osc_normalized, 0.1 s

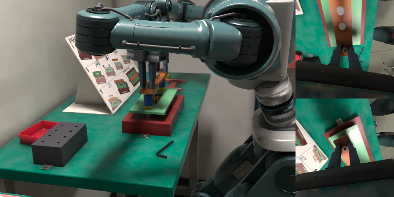R 309 -136 149, 0 0 -100, -98 22 0, 20. L 309 53 149, 0 0 -100, -95 31 0, 20. Base. Camera 38 1051 456, 25 -91 -32, -97 -25 -3

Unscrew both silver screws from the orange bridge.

[0.000, 0.002, 0.001, -0.001, -0.003, -0.353, 0.64, 0.000, 0.000, 0.000, 0.007, 0.001, -0.356, 0.64, 0.000, 0.000, 0.000]
